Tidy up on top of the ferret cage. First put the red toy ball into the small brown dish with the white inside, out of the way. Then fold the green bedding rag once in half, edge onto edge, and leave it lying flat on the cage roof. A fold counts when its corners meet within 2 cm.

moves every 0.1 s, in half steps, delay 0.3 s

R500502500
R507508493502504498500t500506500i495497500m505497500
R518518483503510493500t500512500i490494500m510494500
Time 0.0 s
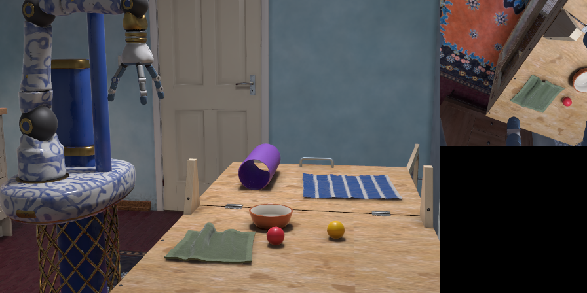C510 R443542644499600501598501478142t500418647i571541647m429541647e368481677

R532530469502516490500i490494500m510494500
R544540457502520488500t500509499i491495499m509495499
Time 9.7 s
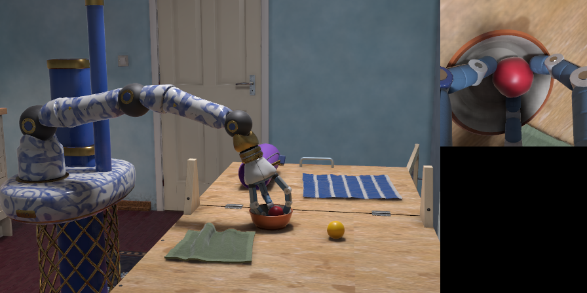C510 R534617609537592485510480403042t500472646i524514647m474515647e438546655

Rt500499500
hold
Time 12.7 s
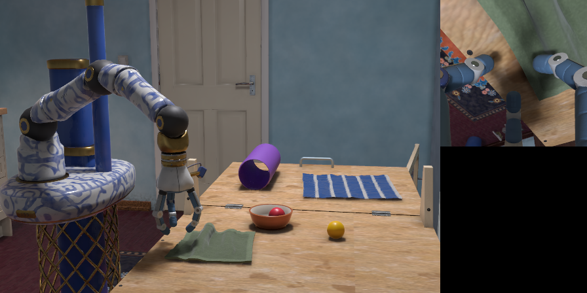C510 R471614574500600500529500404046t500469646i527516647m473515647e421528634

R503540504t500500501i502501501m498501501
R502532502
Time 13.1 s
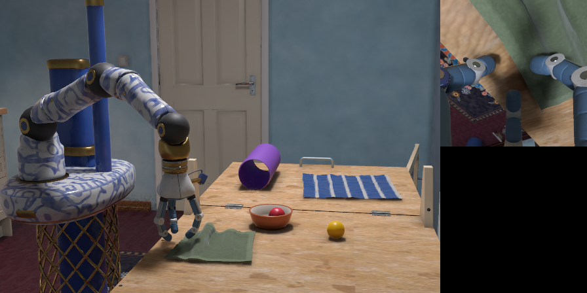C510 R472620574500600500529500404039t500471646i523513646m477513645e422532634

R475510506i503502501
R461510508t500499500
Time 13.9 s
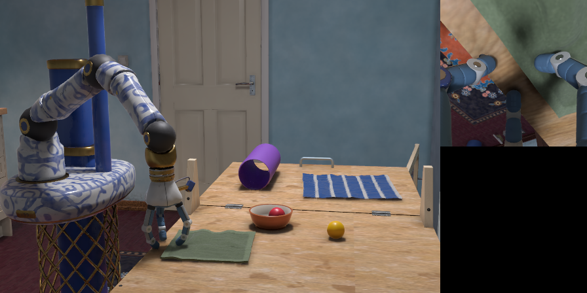C510 R462623577502600499529499404046t500470646i529517646m474515647e418522637

R465520509493498469500t500510497i486491495m512493495
R473520506493498467500t500498501i495497500m497502501
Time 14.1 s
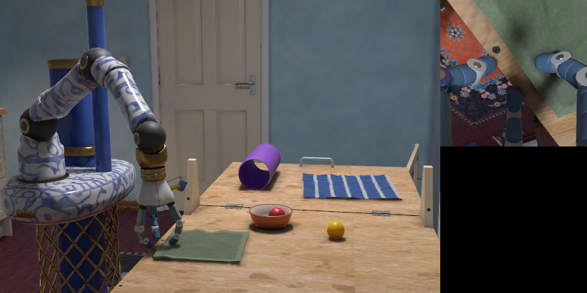C510 R458623577509600497529495405046t500470646i530517647m475515646e412516636

R477520506493500467500t500494501m493504502
R484522502493500467500i499499502
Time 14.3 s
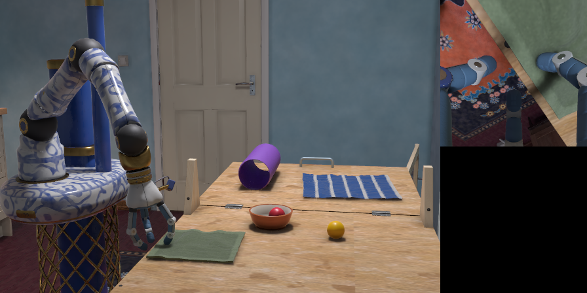C510 R455625578522597495528488405040t500474646i529517647m479512645e405511634

R492520501493500469500
R496514499497500480500i495496500
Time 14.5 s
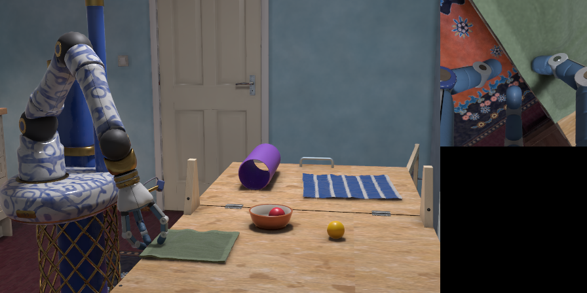C510 R453626579535593492527482405036t500475646i527515646m481512644e395508629

Ri493496499
hold
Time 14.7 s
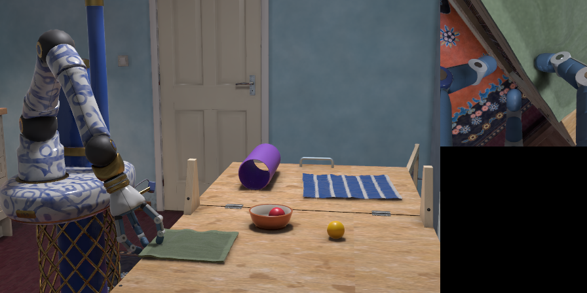C510 R452627579547588489524475406046t500470646i530517647m475515646e383510621

Ri491497498
R498506500t500502500i495498499m502499500
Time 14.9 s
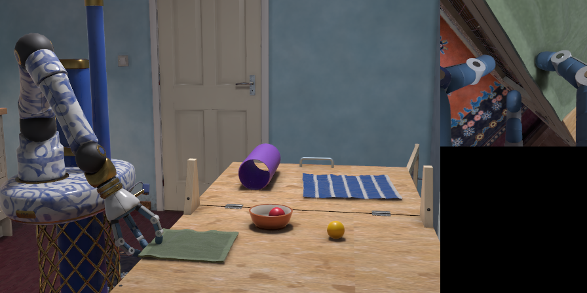C510 R452627579552584488522473406047t500470646i530516648m475515646e379511618

R498504500t500504500i497499499m503498500
R498500500t500504500
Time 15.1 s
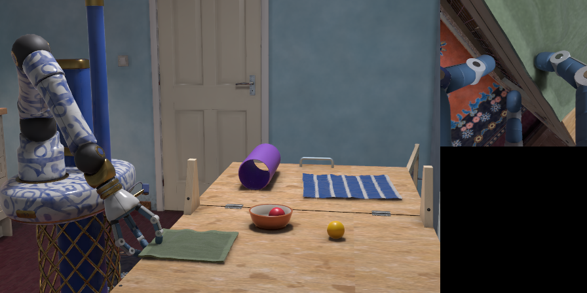C510 R452627579552584488522473406047t500470646i529516647m474515646e379511618

R500498500500500502500t500504500i498499499m503498500
R502498502t500504500m503498500
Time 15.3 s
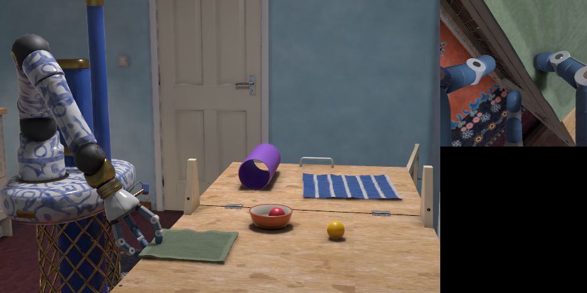C510 R452627579552584488522473406044t500471646i529516647m476514646e379511618

R504498499500500502500t500504500i499500500m503498500
R504496499501500504500t500504500m504498500
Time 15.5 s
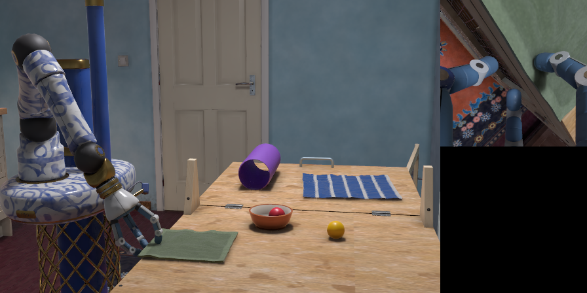C510 R452626579552585488522473406041t500474646i528516647m477513646e380510619

R504496499t500504500m504498500
R504498499500500502500t500504500m504498500
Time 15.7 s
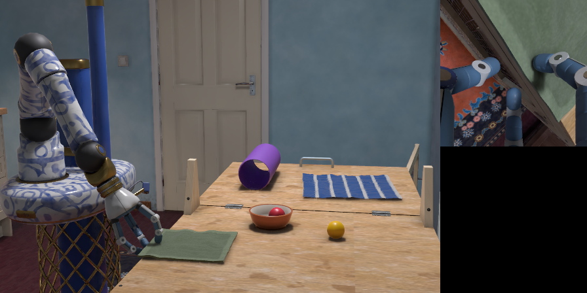C510 R452626579551585488522474406037t500477646i528516647m479512646e381510620

R504498497501500504500t500504500m504498500
R506496499501500504500t500504500m504498500
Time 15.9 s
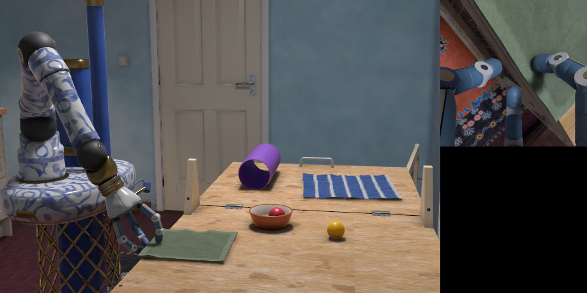C510 R453625579550586488523474406035t500478646i527516647m481511646e382510621

R506496501501500504500t500504500m504498500
R502496500501500506500t500504500m504497500
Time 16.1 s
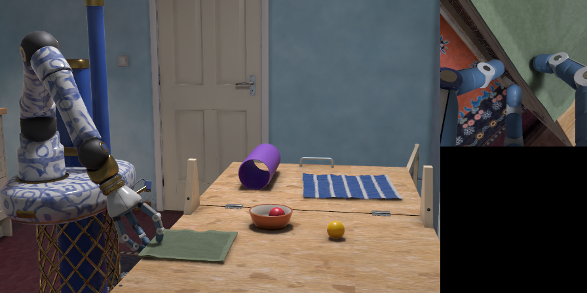C510 R453625578549586489523475406031t500481646i527516647m483510646e385509623

R504496499503500506500t500504500m504497500
R504498499501500504500t500504500m504497500
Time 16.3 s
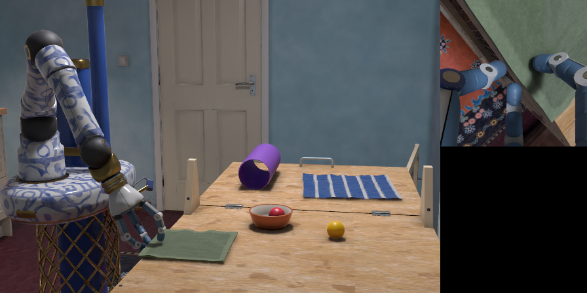C510 R454624579548587489523475406027t500484646i527516647m486509646e387508624

R502500500501500504500t500504500m504498500
Rt500504500m504498500
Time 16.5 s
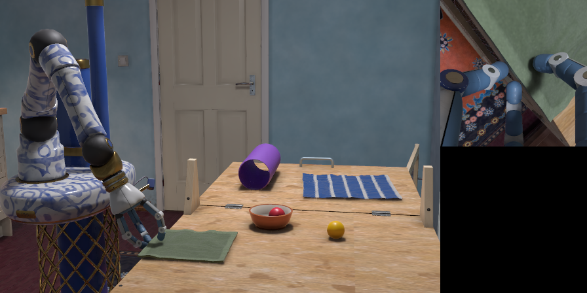C510 R454623578546588490524477406024t500486646i527516647m488507646e389508626

Rt500504500m504498500
R500500500500500502500t500504500m504497500
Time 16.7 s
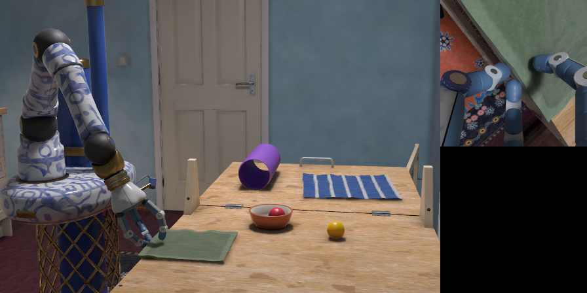C510 R454623578545589490524477406021t500489646i527516647m490506647e391508627

R502496500501500508500t500504500m504497500
R506490499504500514500t500505500m505497500
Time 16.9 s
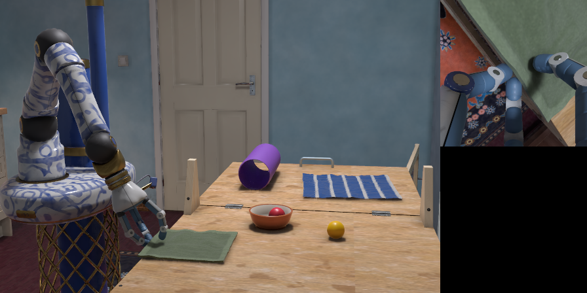C510 R454623578544589490525477406017t500491646i527516647m492505647e391508627

R510482498505500519500t500505500m506497499
R512478498506502525500t500506499m506496499
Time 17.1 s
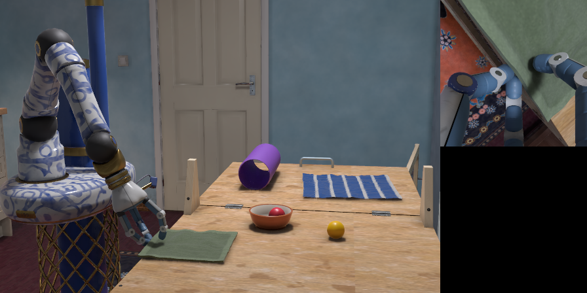C510 R454623578542590490525478406016t500492647i527516647m493504647e393507629

R516482498506502525500t500505497i496497499m506495496
R516486496504500524500t500510494i488493496m513491491
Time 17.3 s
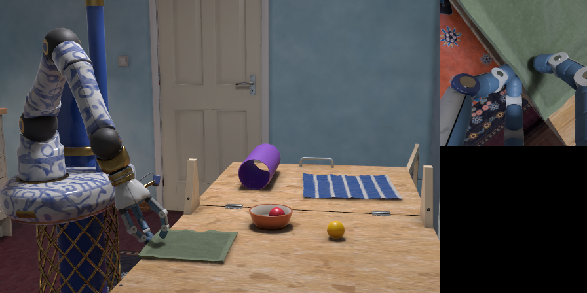C510 R455621578536593493527482405014t500494648i527516647m494505649e398507632

R510492497502500514500t500515491i483490493m519487486
Rt500516491i484491493m520486485
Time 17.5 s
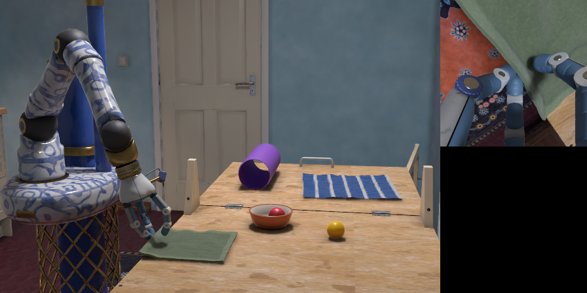C510 R457618578526596495528487405013t500494648i527516647m495505649e404509636

Rt500514492i491495496m518485486
hold
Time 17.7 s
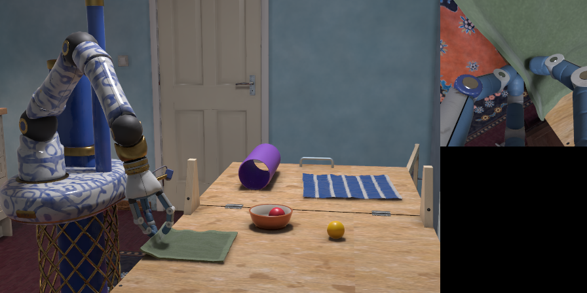C510 R458617578520598496528490405005t500496647i518510644m497506648e407510637

Rm518484486
hold
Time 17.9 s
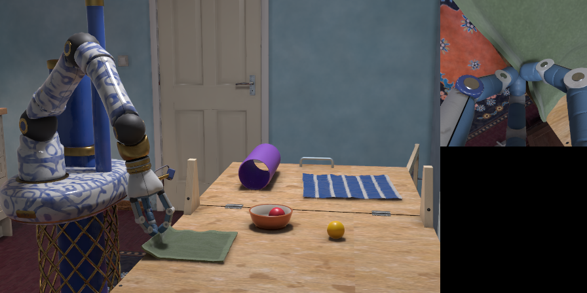C510 R458617578520598496528490405001t500497646i514508642m497507648e408510637

hold
R518502497
R535500493
R551500490500498498500
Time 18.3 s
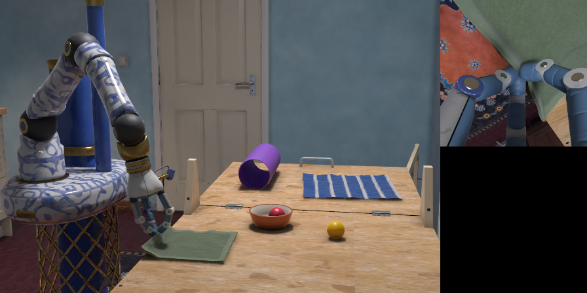C510 R458617578520598496528490405001t500497646i514508642m497507648e407510637

R561500489
R565498486497500496500
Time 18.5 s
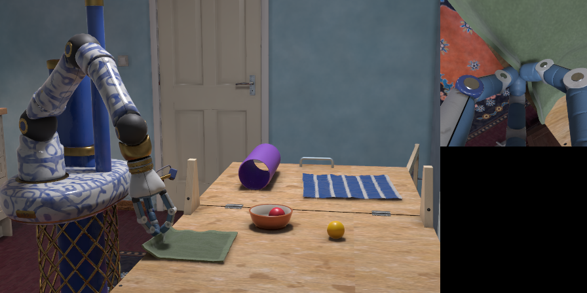C510 R461617577520598496528490405001t500497646i514508642m497507648e409512637

R567496486497500496500e530534499
R565494488499498496500e530538497
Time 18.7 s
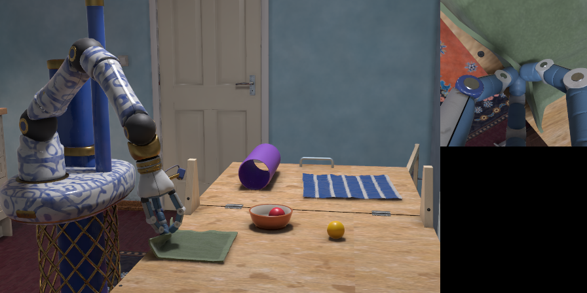C510 R468617576521598496529490405001t500497646i514508642m497507648e412516636

R565494488499498496500
R561496487
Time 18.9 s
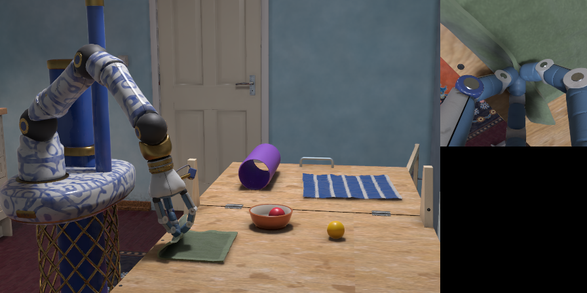C510 R475616574522597495529489405001t500497646i514508642m497507648e416520635

R557498487499498496500
R549502490
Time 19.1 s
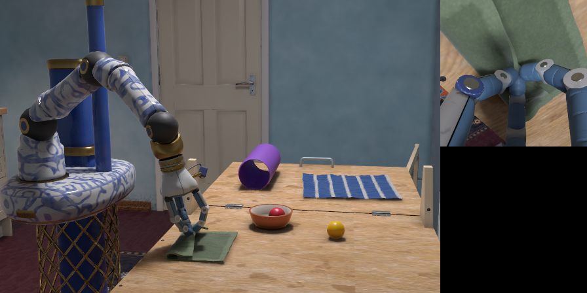C510 R482615573523597495530488405001t500497646i514508642m497507648e419525634

R541504492497500496500
R533504493497500496500
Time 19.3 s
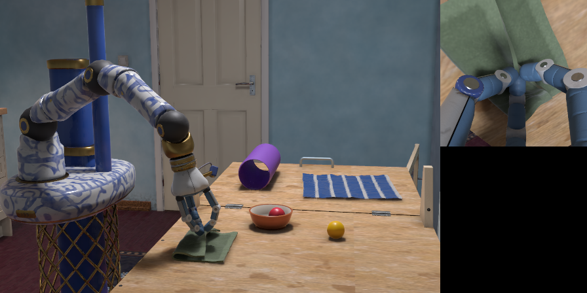C510 R489615571524597496530488405001t500497646i514508642m497507648e421532633

R523504494499498496500
R512504496
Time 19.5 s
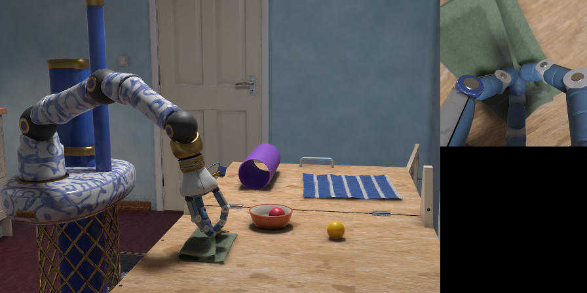C510 R493615570524597495530488405001t500497646i514508642m497507648e423537632

hold
R500502500
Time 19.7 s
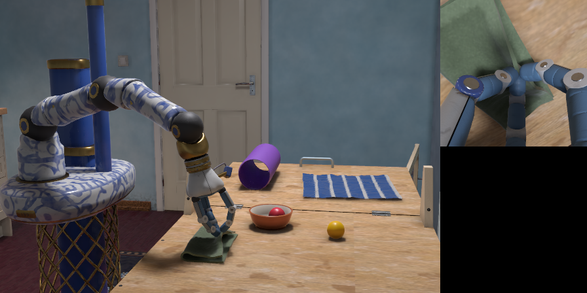C510 R496615570525597495531487406001t500497646i514508642m497507648e424540630

hold
Ri495497498m518485486
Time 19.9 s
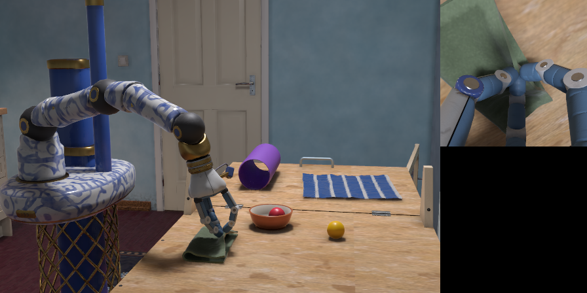C510 R497616570526596495531487406001t500497646i514508642m497507648e424541630

Rt500506496i497498500m511490491
R500504500t500492499i501501503m496498497
R500506500t500483500i504503504m486504498
R502506500t500484501i505504504m484505499
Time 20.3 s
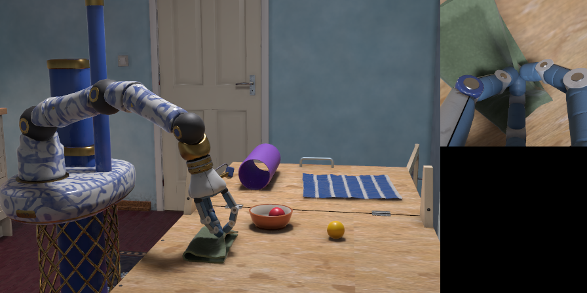C510 R497616570526596495531487406002t500497646i514508642m497507648e424541630

R506506499t500489501i504502502m487505501
R510506498m494502501
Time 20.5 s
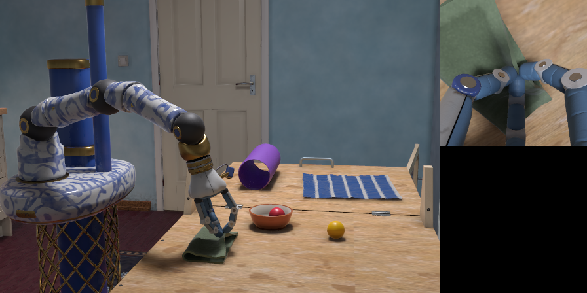C510 R497616570526596495531487406008t500490646i515508644m494506646e424541630

R514502496
R514498496
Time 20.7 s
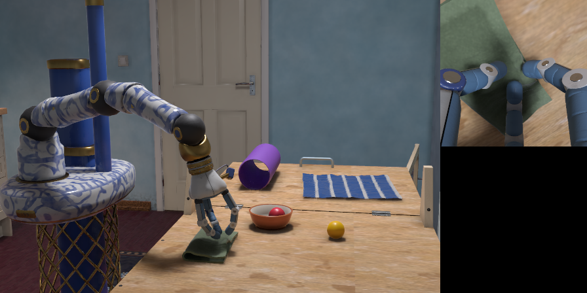C510 R497616570526596495531487406024t500480647i518510646m484510646e424543630

R504496499
R492496501
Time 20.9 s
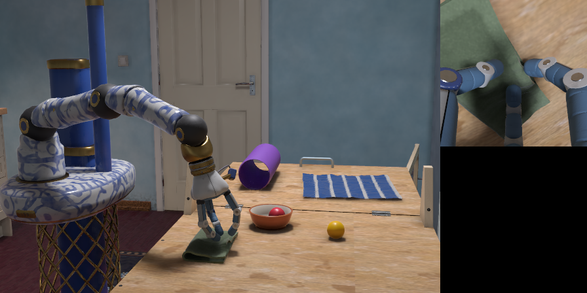C510 R499617569526596495531487406026t500479647i518510646m482510646e425546629

R483500505
R477510506
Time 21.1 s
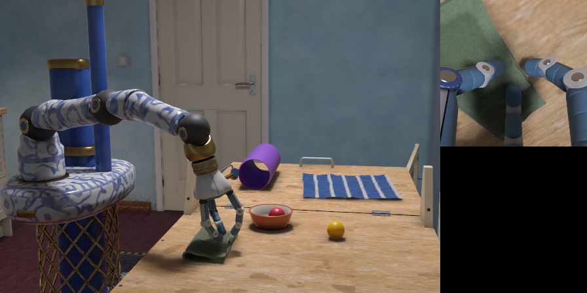C510 R500616569526596495531487406026t500479647i518510646m482510646e425548629

R481516505
R484520504
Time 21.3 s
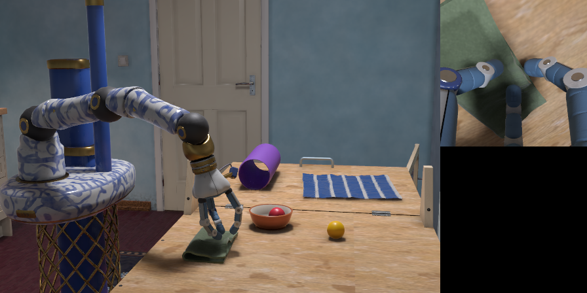C510 R498616569526596495531487406026t500479647i518510646m482510646e424544629

R492522501
R498520500
